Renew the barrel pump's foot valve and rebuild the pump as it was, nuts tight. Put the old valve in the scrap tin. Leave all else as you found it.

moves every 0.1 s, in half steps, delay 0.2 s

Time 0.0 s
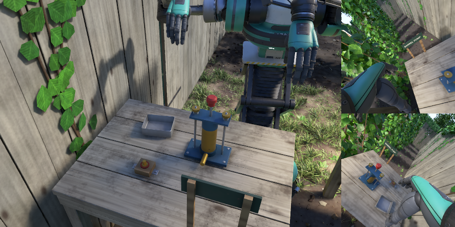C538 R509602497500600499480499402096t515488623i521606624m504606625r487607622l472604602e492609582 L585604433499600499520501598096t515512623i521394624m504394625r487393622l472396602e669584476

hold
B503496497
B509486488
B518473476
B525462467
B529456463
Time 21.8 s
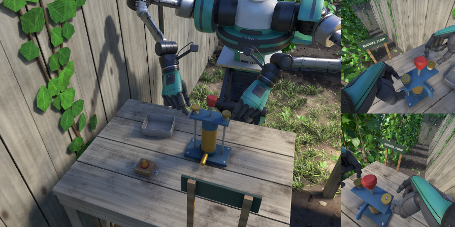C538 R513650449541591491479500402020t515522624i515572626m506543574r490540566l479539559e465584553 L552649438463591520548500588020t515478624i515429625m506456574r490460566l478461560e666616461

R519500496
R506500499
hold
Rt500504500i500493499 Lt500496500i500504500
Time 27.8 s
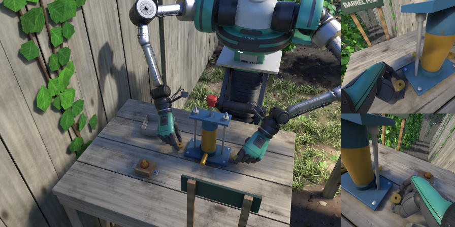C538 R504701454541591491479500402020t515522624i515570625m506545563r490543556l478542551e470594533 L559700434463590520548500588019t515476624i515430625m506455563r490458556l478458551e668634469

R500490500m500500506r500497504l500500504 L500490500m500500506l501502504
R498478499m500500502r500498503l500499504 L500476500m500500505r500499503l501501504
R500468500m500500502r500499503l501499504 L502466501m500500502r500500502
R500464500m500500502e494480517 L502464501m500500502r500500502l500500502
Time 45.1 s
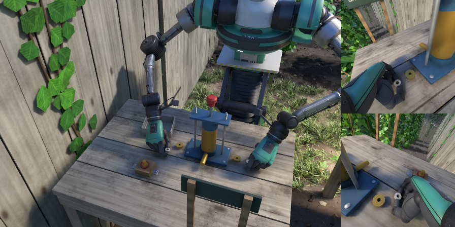C538 R491706449536593492478500402008t518531606i518563608m507544565r490542558l478541553e475645560 L569706431467593518548500588008t518470606i518437608m506456565r490458558l478460552e672633471

Rt499496500i499504500 L500500500
R500500500t499496500i499504500 Li499498500
R500488500 L500488500i500498500
R500474500i500502501 L500474500
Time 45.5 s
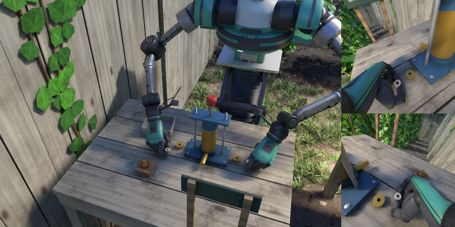C538 R491706449536593492478500402014t518527606i518566607m507544565r490542558l478541553e475645560 L569706431467593518548500588013t518473606i517434607m506456565r490458558l477460552e672633471

R501464498m499499509r500498508l501498507 L500464500i500499500m500501503r500500502l501500502
R500464500t500503500i501497499m500499508r500498507l501499506 L500464500i500501500m500501505r500502503l501502503
R500470500t499500500i500499499m500500507r500499506l501499505 L500472500m500500506r500501506l501501505e504482493
R500480500t500502500i500497499l500500501 L500482500m500500505
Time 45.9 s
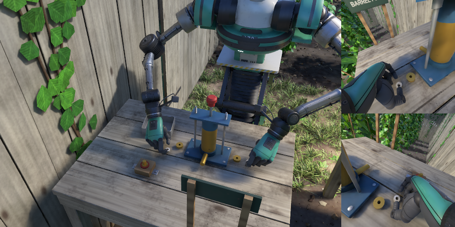C538 R491700449536593492478500402015t517525606i518568608m506543572r490540564l479539558e473643560 L569699431467593518548500588014t518473606i517432607m506457568r490459560l478460554e674631471

Ri499500501r500500501l500500501 L500490500m500500504r500500504l500499503
Rt500501500i500499500 Ll500500502
Ri500501500m500500501 Lr500500502
hold
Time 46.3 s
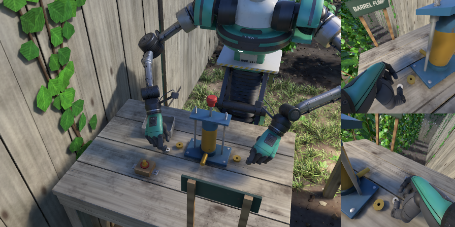C538 R491698449536593492478500402013t517527606i517567607m506544574r490540566l479539559e473643561 L569697431467593518548500588013t518473606i517433607m506457573r490460565l478461558e674629470

hold
Lt500502504i499497506
Lt500511513i497486514
R500498500 Lt501525517i498471516
Lt498530513i499468509
Lt499527504i501481502
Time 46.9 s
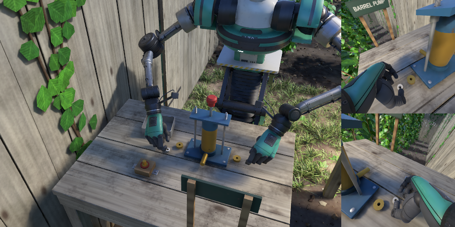C538 R491698449536593492478500402013t517527606i517567607m506544574r490540566l479539560e473643561 L569697431467593518548500588025t518480615i515423619m506457574r490460566l478461559e674629470

Lt498515500i501490499
Lt498507498
hold
Lt499500500
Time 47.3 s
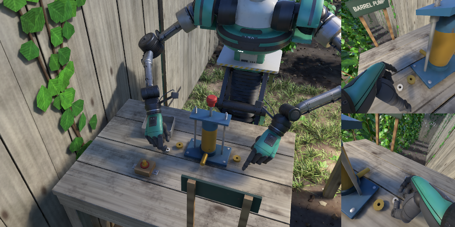C538 R491697449536593492478500402013t517527606i517567607m506544574r490540566l479539560e473643560 L569697431467593518548500588070t516511623i515395624m506457574r490460566l478461559e674629470

Ri500500501
Rt501498503i499503505 L500500500
Rt501489513i498514514
Rt500475518i498528516
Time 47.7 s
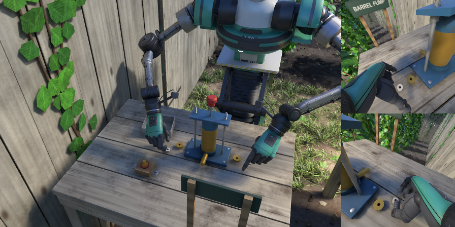C538 R491697449536593492478500402014t517527606i517568608m506544574r490540566l479539560e473643561 L569697431467593518548500588071t515512623i515395624m506457574r490460566l478461559e674629470

Rt498470514i499531510
Rt498475505i500519503
Rt498486499
Rt499493498i500503499
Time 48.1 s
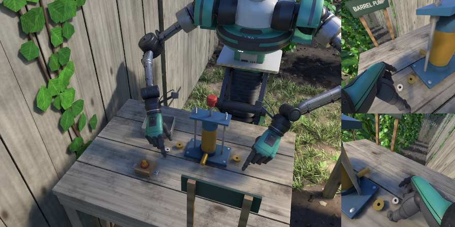C538 R491697449536593492478500402058t517499625i515600625m506544574r490540566l479539560e473643561 L569697431467593518548500588071t515512623i515395624m506457574r490460566l478461559e674629470

hold
hold
hold
hold
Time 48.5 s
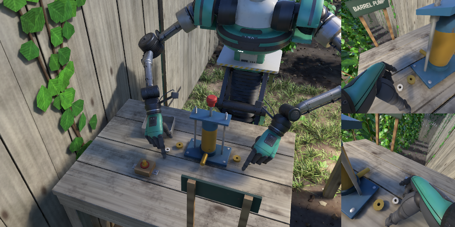C538 R491697449536593492478500402070t515488623i515604624m506544574r490540566l479539560e473643561 L569697431467593518548500588071t515512623i515395624m506457574r490460566l478461559e674629470

R500480500t500508501i500497501 L500480500t500495501i499503501
R502458501t500513501i500491501 L500458500t500490501i499509501
R505432503500502500500t500515501i500488501 L496434502500498500500t501486501i500512501
R511414505499504497500t500506500i500489500 L491416503500496500500i500512500
R519404508499504497500t500505500i500497500 L484406506502496501500t500493500i500505500
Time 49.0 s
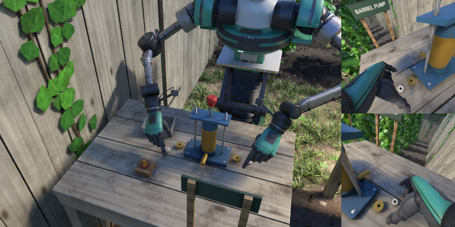C538 R491692449536593492478500403057t515498624i515596626m506544574r490540566l479539560e471640561 L569691430467593518548500588062t514506624i515402625m506457574r490460566l478461559e676626470

R527404510501506498500i500501500 L478402508502494501500i500504500
R531402511501508498500t500508500i500497500m500500499r500500499l500500499e484468502 L476402508502492501500t499499498
R531402511499508497500t499501500i500499500m499500500r500500501l501500500 L472402510502492501500t500501500i500506500r500500499l501500500
R533404512499508497500t500501500r500500501 L472402510501492503500t500499500i500501500r499500500
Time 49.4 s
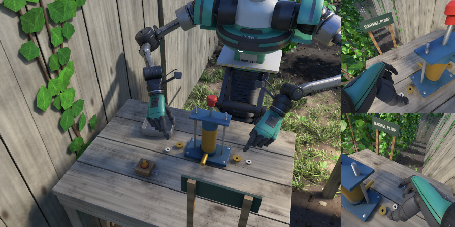C538 R495674451537592490474500403048t515504624i515591626m506544574r490540566l479539560e468636563 L566673432466592517545500590047t515496625i515410625m506457574r490460566l478461559e676622468

R536406511499508497500t500497500i500499500r500500501 L472404510501492503500i500499500
R543412507499508497500 L462412514502492501500
R554426501501506498500m501500500 L450426518500492500500
R556456491500504500500 L445458519r501500500
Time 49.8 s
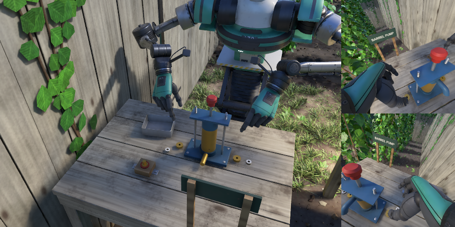C538 R502653453538592487468499405044t515507624i515589626m506544574r490540566l479539560e466630561 L560652434463592515539500592045t515495624i515413625m506457574r490460566l479461559e671616465

R553488484500502500500 L450490518500498500500
R539504487 L462504514e467498488
R524504492 L477504509
L490502505
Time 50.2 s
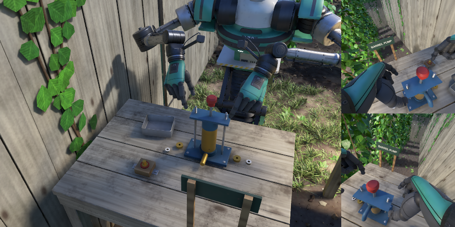C538 R515643451538591485464500407045t515505624i515588626m506544574r490540566l479539560e469632551 L548643438462592514535500594046t515495624i515412625m506457574r490460566l479461559e659614459

R504500500
hold
hold
hold
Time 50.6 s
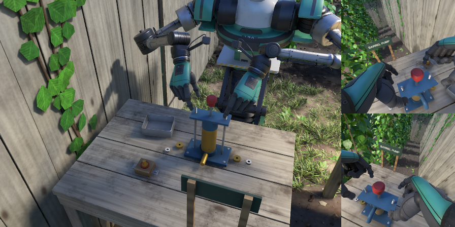C538 R517643450538591485464500407045t515505624i515588626m506544574r490540566l479539560e469632550 L546643439462592514535500594046t515495624i515412625m506457574r490460566l479461559e657614459

R500518500 L502518501499498502500
R500538500500498500500 L502536501
R500550500 L502550501
R500552500500498500500 L502550501499498502500
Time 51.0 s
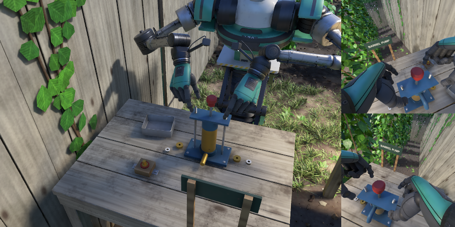C538 R517646450538591486465500406045t515505624i515588626m506544574r490540566l479539560e469633550 L546646439462591514534500594046t515495624i515412625m506457574r490460566l479461559e658614459

R500540500 L502540501
R500524500 L500524500
R500510500 L500510500
R500504500
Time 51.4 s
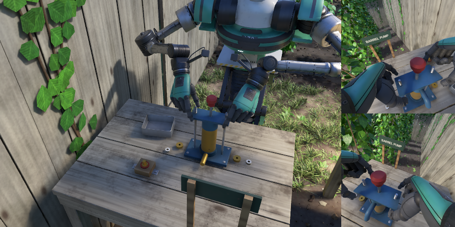C538 R517656450538591486466500406045t515505624i515588626m506544574r490540566l479539560e470636553 L546655439461591513534501594046t515495624i515412625m506457574r490460566l479461559e659619460

hold
Rt500502500i500499500 Lt500497500i500503500
Rt500505500i500497500 Lt500495500i500506500
Ri500497500
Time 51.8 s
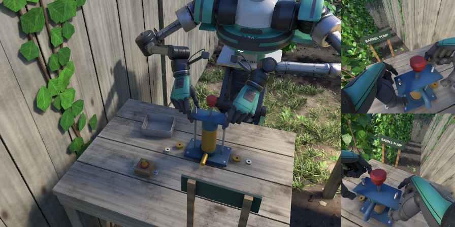C538 R517657450538591486466500406045t515505624i515588626m506544574r490540566l479539560e470636554 L546656439461591513534501594045t515495624i515412625m506457574r490460566l479461559e659619460

Rt500504500i500497500 Lt500496500i500505500
Rt500504500i500496500 Lt500496500i500505500
Rt500504500i500496500 Lt500496500i500505500
Ri500496500 Lt500498500i500503500
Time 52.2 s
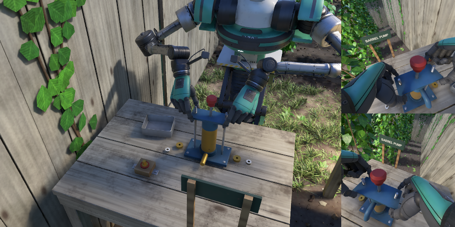C538 R517657450538591486466500406038t515511624i515584626m506544574r490540566l479539560e470636554 L546656439461591513534501594037t515489624i515418625m506457574r490460566l479461559e659619460

Rt500498500i500500499 Lt501489499i501511499m500500498r500500498l500500499
Rt500507499i500493499m500500499r500500499l500500499 Lt501481498i502519498m500500497r500500497l500500497
Rt500516498i501485498m500500497r500500497l500500497 Lt501478497i502522496m500500497
Rt501522497i502479497 Lt501477497i502523496m500500497r500500497l501499497
Rm500500497r500500497l500500497 Lm500500497r499500497
Rt501523496i502477496m500500497r500500497l501500497 Lm500500497l501499498
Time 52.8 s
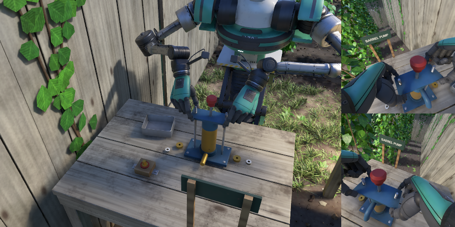C538 R517657450538591486466500406035t515512624i515581625m506544573r490540565l479539559e470636554 L546656439461591513534501594034t515488624i515420625m507457571r491460563l479461557e659619460

Rm500500497r500500497 Lt502477496m500500497r500500497l500500498
Rm500500497r500500497l500501498
R500496500m500500497r500500497l500500498 L500496500m500500497r500499497l500500498
R500478500 L500480500
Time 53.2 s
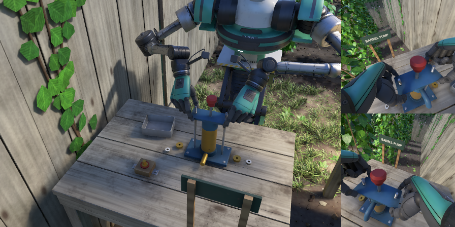C538 R517657450538591486466500406034t515513624i515580625m507544569r491540561l479539555e470636554 L546656439461591513534501594034t515488625i515421625m507457567r490460560l479460554e659619460

R500460500m500500497r500501498l500501498 L500460500
R500446500 L500446500m500499498r500499498l500499499
R499440502 L500440500
R500436500t502523496m500501498r499501499l500501499e493476481 L500438500
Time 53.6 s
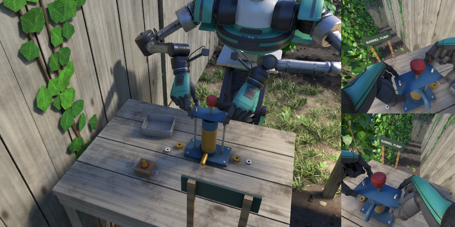C538 R517653450538591486466500406034t515513624i515580625m507544566r491540558l479540553e470635553 L546652439461591513534501594034t515487624i515420625m507457565r490459558l479460552e659618460

R500436500 L501438498m500499499r499498499l500499499
R500434500 L501434498
R500430500r500501499 L500430500
R498420496 L498418496
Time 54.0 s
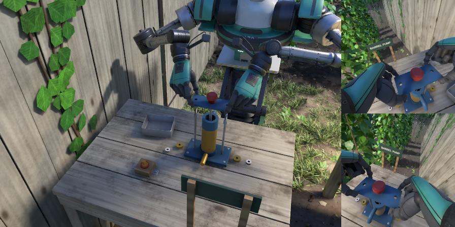C538 R517640450538591486466500406034t515513624i515580625m507545563r490541557l478541551e469631548 L546639439461591513534501594034t515487624i515420625m507455563r490458556l478459551e658613458

R493414486 L494414484
R478438453 L479440451
R464474419 L464474419
R457496401 L457494401
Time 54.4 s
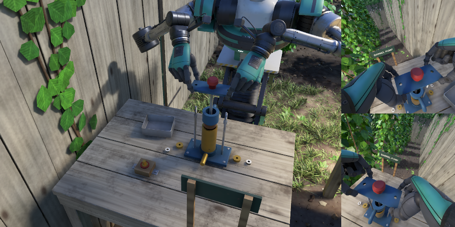C538 R516623449538591486466500406034t515513624i514580625m507545563r490542556l478542551e470626541 L545623438461591513534501594035t515487624i515420625m507455562r490457556l478458551e655606457

R456500398 L455500397
R457504401497500501500 L457504401
R460512407 L460512407
R466540421 L466538421
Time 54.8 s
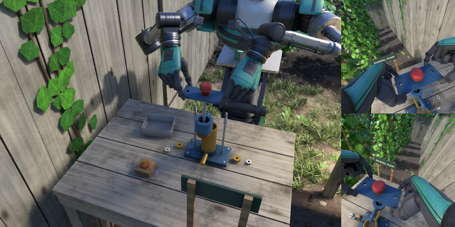C538 R508620429539591487466501406034t515513624i514580625m507545563r490542556l478542551e475622528 L537620418461591514534500594035t515487624i515420625m507455562r490457556l478458551e643604455

R474568438 L471568438
R483594463e510528499 L483594463
R494604487e501540517 L494604487
R500610500t500523496r500501499e500548522 L500608500
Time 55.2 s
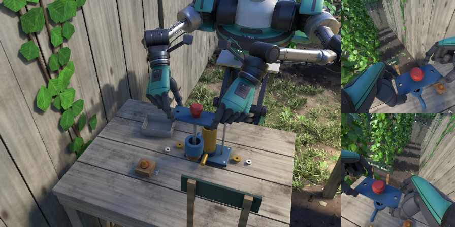C538 R500631411539591487466500406034t515513624i514580625m507545563r490542556l478542551e483622518 L529630400461591514534500594035t514487624i514420625m507455562r490457556l478458551e630608456

R501604503e503546521 L502602504497500501500
R501592503e504538517 L502592504
R502574501 L501574503
R501558503 L501558503
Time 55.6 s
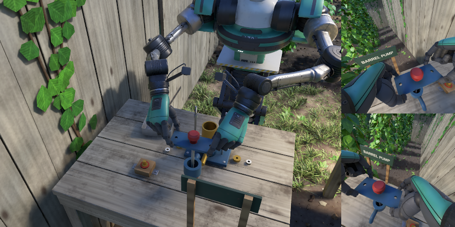C538 R499652410538591486466500406034t514513624i514580625m507545563r490543556l478542551e483630522 L528651399461591513534501594035t514487624i514420625m507455562r490457556l478458551e631615456

R501550503 L501550503
R501564503 L501562503
R502584501 L501584503
R502584501 L500582500
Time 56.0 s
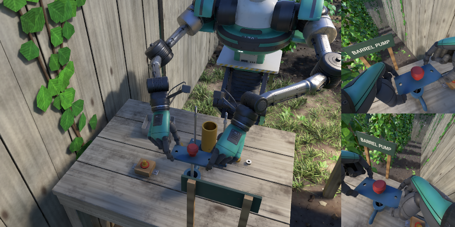C538 R499666410538591486466499406034t514513624i514580625m507545563r490543556l478542551e484635524 L528665399461591513534501594035t515487624i514420625m507455562r490457556l478458551e630621458

R502568501 L501568498
R502544501 L499546502
R502526501 L501524503
L502508501
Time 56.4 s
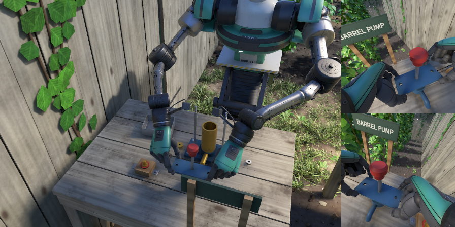C538 R499683410538591486466500406034t514513624i514580625m507545563r490543556l478542551e488641525 L528682399461591513534501594035t515487624i514420625m507455562r490457556l478458551e628628460

R502502501
hold
hold
Rt501512499i502488499 Lt500488499i501512499
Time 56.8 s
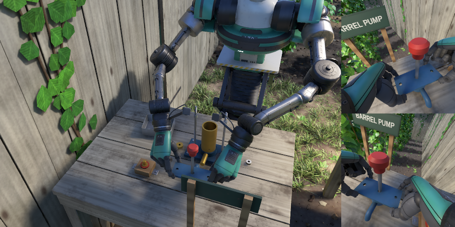C538 R499686410538591486466500406034t514513624i514580625m507545563r490543556l478542551e489642525 L528686399461591513534501594035t515487624i514420625m507455562r490457556l478458551e627629461

Rt499500500i500499500 Lt501500500i500501500
Rt500499500i500501500 Lt500501500i500499500
Rt500499500i500501500 Lt500501500i500498500
Rt500498500i500502500 Lt500501500i500498500
Rt500498500i500502500 L500500500t500502500i500498500
Rt501493500i501507500m500499504r500499504l500500502 Lt500506500i500494500m500501504r500502504l500501503
Rt501495500i501505500m500498507r500499503l500499503 Lt500505500i501494500m500502507r500501503
Rm500498508r500498507l501498506 Li501496500m500501508r500502507l501502506
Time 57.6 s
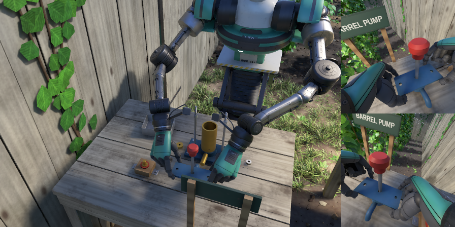C538 R499686410538591486466500406040t514510624i514584625m507545563r490543556l478542551e489642525 L528686399461591513534501594040t515491624i514417625m507455563r490457556l478458551e627629461

Rm500500506r500499504 Lm500500506r500500504l501501503
R499492502m500501504l500500503 L500492500m500500505r500500504l500500503
R499478502r500500502l500500502 L500476500t500499500r500500502l500500502
R500464500m500500502 L500464500r500500502
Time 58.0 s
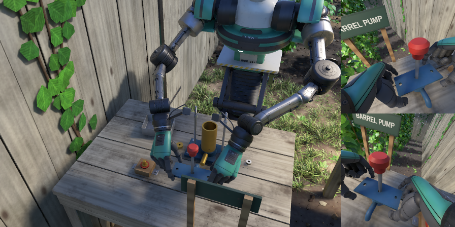C538 R499686410538591486466500406046t515505624i515588625m507543572r490541562l479540557e488642525 L528685399461591513534501594046t515495624i515412625m507456572r490458562l478460556e627629460

R501458498r500500502 L502460501
R500464500r500500502l500500501 L502464501r500500501l501500501
R500474500 L499474502r500501501
R500486500 L499486502
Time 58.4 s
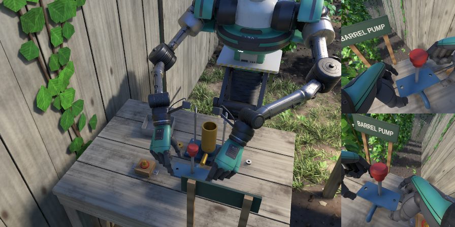C538 R499679410538591485466499406046t515505624i515588625m507543574r490541564l479540558e487640525 L528678399461591513534501594045t515495624i515412625m507457574r490458564l478460558e629627459

R500494500 Lr500501501l500501501
hold
hold
hold
Rt500499500i501503500m499500504
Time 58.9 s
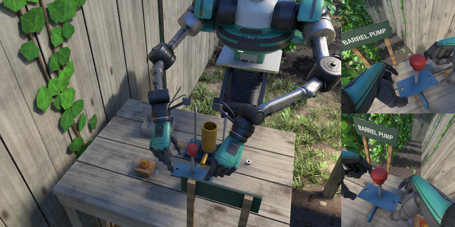C538 R499676410538591486466500406046t515505624i515588625m507543574r490541565l478540559e487639524 L528676399461591513534501594045t515495624i515412625m507457574r490460566l478461559e629625459

Rt500493501i504508501m499504522
Rt500487500i506513500m498525542
Rt501486499i506511500m500549543
Rt501490498i505509499m501557527
Rm502536508
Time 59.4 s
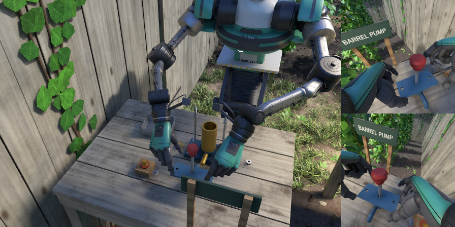C538 R499676410538591486466500406068t514495625i520599626m504556609r490541565l478540559e487639524 L528676399461591513534501594045t515495624i515412625m507457574r490460566l478461559e629625459

Rm501519500
hold
hold
Rm500501500 Lt500502500i501497500m499500504
